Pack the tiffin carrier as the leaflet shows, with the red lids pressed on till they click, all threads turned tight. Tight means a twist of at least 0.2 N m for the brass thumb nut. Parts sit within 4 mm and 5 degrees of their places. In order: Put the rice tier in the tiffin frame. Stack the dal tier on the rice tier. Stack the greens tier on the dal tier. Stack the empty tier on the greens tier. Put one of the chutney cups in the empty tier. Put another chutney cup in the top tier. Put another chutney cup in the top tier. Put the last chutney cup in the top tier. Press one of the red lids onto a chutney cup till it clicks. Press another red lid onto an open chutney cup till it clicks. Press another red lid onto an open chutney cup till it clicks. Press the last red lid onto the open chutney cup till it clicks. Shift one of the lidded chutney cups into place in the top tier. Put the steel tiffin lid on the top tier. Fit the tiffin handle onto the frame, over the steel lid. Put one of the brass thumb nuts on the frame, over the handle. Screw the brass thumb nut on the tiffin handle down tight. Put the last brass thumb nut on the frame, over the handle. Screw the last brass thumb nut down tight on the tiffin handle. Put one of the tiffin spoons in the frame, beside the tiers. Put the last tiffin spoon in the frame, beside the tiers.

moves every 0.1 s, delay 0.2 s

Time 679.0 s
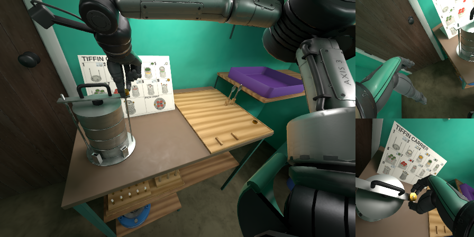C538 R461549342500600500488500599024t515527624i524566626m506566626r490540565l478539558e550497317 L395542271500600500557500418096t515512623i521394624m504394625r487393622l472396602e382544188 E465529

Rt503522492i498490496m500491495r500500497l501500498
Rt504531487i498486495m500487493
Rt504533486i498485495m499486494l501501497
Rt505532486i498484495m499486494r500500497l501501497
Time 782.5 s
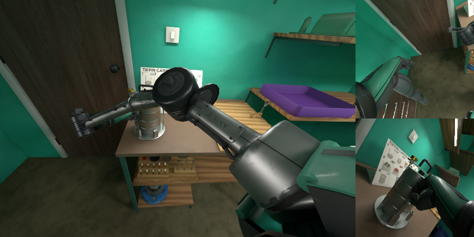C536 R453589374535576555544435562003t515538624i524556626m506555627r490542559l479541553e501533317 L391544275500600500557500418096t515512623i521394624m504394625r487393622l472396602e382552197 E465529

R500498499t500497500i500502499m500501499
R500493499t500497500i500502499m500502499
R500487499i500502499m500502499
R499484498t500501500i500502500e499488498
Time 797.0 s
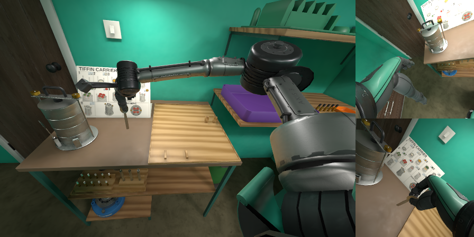C536 R445570361488597522456475586000t515537624i524552626m507552625r490543556l478542551e547516328 L391543275500600500557500418096t515512623i521394624m504394625r487393622l472396602e382552197 E465529

R450503480502496501500e455503493
R450505482502496501500e455506491
R450504483502495502500e456506487
R451505485502496501500
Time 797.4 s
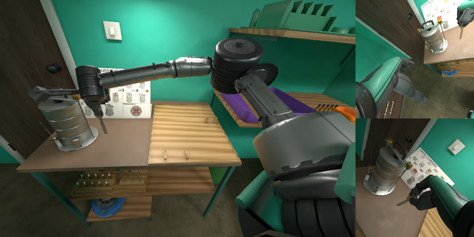C536 R421572352486596523450473582000t515537624i524552626m507552625r490543556l478542551e522518325 L391544275500600500557500418096t515512623i521394624m504394625r487393622l472396602e382552197 E465529

R454505488502496501500
R463508496502497501500
R474508504501498502500
R487506506501499501500
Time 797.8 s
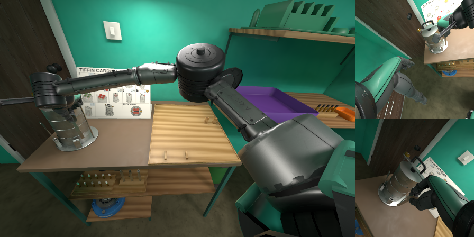C535 R400575346483596524445471578000t515537624i524552626m507552625r490543556l478542551e505523318 L391544276500600500557500418096t515512623i521394624m504394625r487393622l472396602e382553197 E465529

R496503505
hold
hold
hold
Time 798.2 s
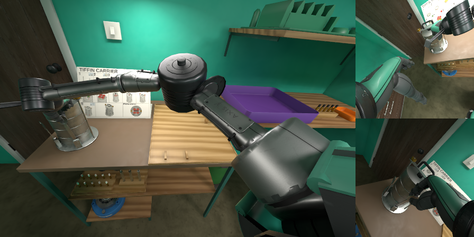C536 R394577347483595525444470577000t515537624i524552626m507552625r490543556l478542551e502526316 L391544275500600500557500418096t515512623i521394624m504394625r487393622l472396602e382552196 E465529

R500500501
hold
hold
R501501499500500501500
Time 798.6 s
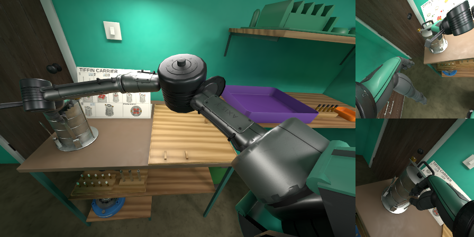C535 R394577348482595525445469577000t515537624i524552626m507552625r490543556l478542551e502526317 L391544276500600500557500418096t515512623i521394624m504394625r487393622l472396602e382553196 E465529

R502504499500500502500
R502506500
R501506500
R500505500
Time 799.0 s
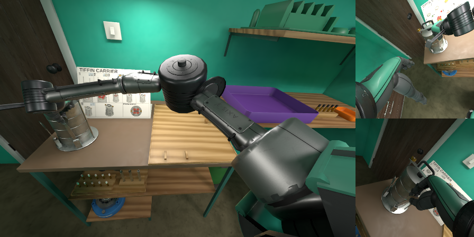C535 R395578348481595525445468577000t515537624i524552626m507552625r490543556l478542551e503526317 L391544276500600500557500418096t515512623i521394624m504394625r487393622l472396602e382553197 E465529

R499504501
R499504501501500501500e498500499
R500503500502500501500e499498499
R500501499502500501500
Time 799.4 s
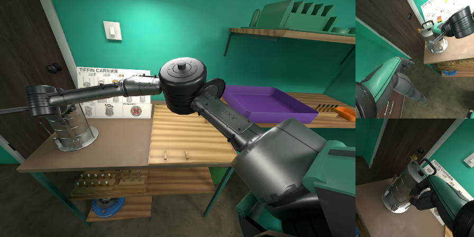C535 R395581348481595525445468577000t515537624i524552626m507552625r490543556l478542551e502527317 L391544275500600500557500418096t515512623i521394624m504394625r487393622l472396602e382553196 E465529

hold
hold
R500503502504500503500t501511497i499495499m498493497
R499507503508500506500t501510497i499496499m498494497
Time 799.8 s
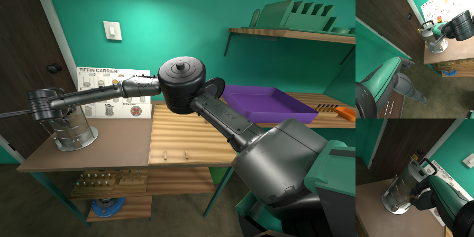C535 R394581348479594527446466577000t515537624i524552626m507552625r490543556l478542551e502527317 L391544275500600500557500418096t515512623i521394624m504394625r487393622l472396602e382553197 E465529

R499509502510500507500t501509497
R499509502511500508500t501508497m500495497
R499509502511500508500t501508498
R499510501510500507500t501506498r500500501l500500501
